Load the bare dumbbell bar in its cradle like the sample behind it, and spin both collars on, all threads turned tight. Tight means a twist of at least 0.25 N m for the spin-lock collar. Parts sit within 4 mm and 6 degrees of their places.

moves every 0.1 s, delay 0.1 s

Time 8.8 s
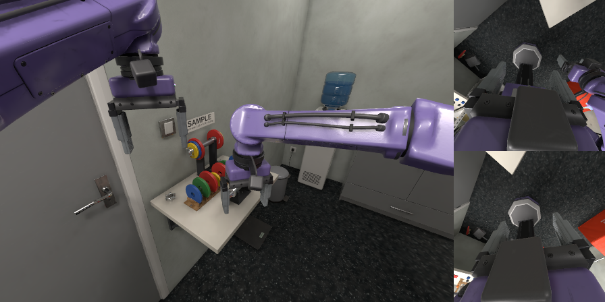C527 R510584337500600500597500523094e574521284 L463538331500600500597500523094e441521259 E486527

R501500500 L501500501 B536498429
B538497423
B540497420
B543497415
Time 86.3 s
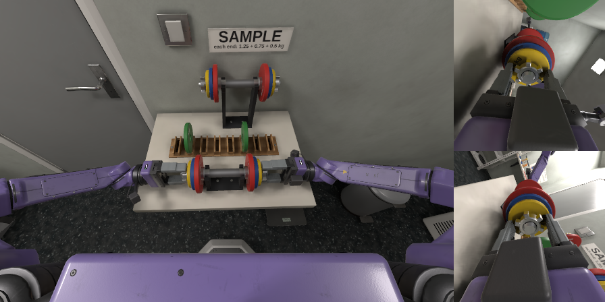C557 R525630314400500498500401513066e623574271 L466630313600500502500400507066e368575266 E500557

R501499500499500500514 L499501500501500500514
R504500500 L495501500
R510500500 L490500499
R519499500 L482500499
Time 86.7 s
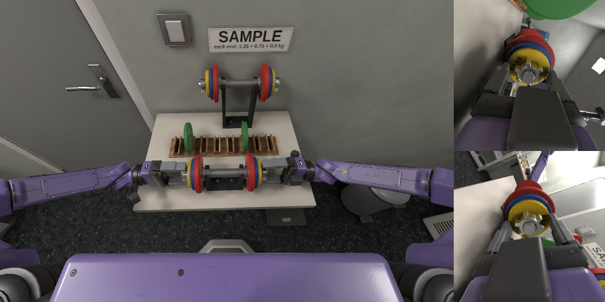C557 R525630314400500498500401514080e624574271 L466630313600500502500400507080e367575265 E500557

R527497500 L474497498
R532489499 L468489496
R534480497 L466480495
R528476495 L472476494
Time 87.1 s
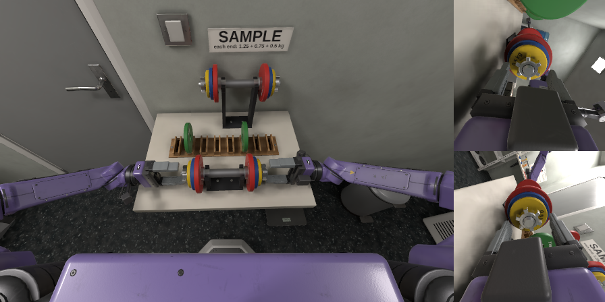C557 R533629314400500498500401514080e627573264 L458629313600500502500400506080e365574258 E500557

R519477495 L481477494
R512480495 L489480495
R508482497 L493483496
R507483497 L493483497
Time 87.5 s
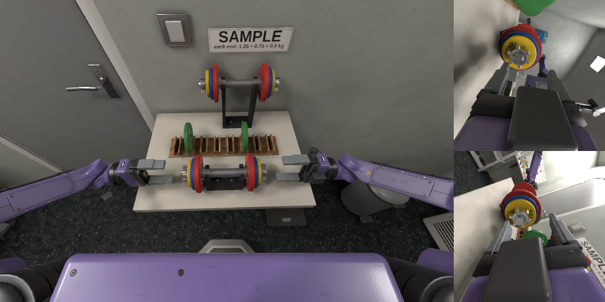C557 R539623313400500498500401514080e629572257 L452623311600500502500400506080e363575250 E500557

R506483497e503499484 L493483496e499504486
R506482496e502493488 L494482495e498506480
R505482496e501486492 L494482495e499506480
R505482497e501482495 L495482496e499506480
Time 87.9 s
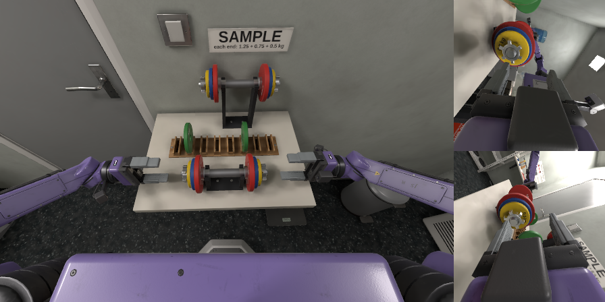C557 R541618312400500498500401514080e630572251 L450618310600500502500400506080e363576244 E500557

R504485498e500485496
R503491498 L498492498
hold
hold
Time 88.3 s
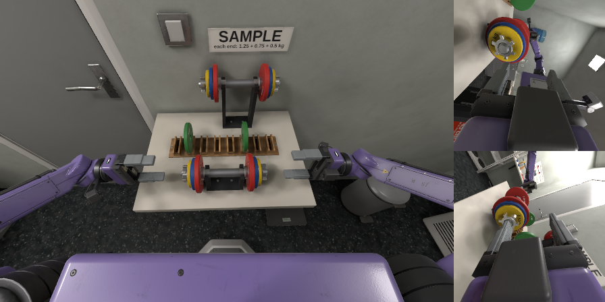C557 R542613311400500498500401514080e630568250 L449613309600500502500400506080e363577239 E500557

hold
hold
hold
hold
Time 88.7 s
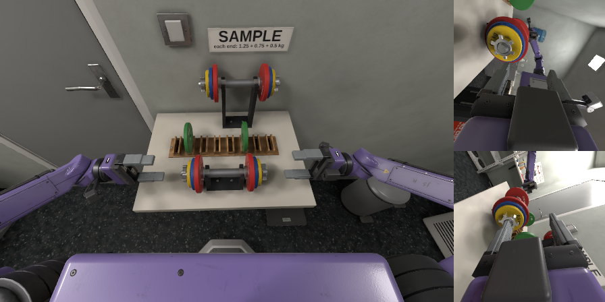C557 R542613311400500498500401514080e630568250 L449612309600500502500400506080e363577238 E500557

hold
hold
hold
hold
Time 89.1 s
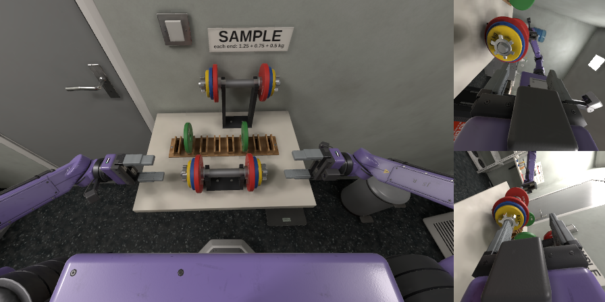C557 R542613311400500498500401514080e630568250 L449613309600500502500400506080e363577238 E500557

hold
hold
hold
hold
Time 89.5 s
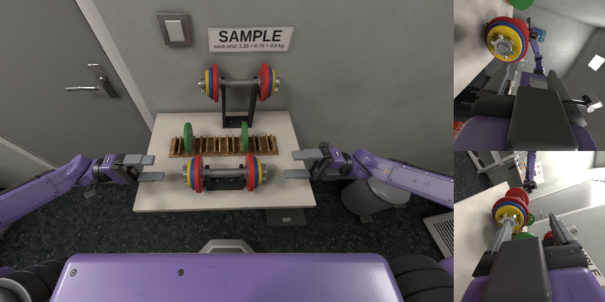C557 R542613311400500498500401514080e630568250 L449613309600500502500400506080e363577238 E500557

done
